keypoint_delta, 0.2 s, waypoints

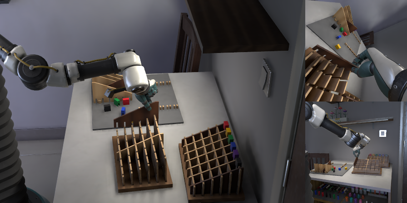R -24 912 1438, 33 94 12, -12 -9 99, 0, tips 16 38 124, 24 52 125, 7 54 125, -10 43 56, -22 41 51. Base. Camera 1067, -1 53 85, 100 1 0

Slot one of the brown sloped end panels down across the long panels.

R500506500t503516494i498490496m499493496r500500500l500500500 B500500500
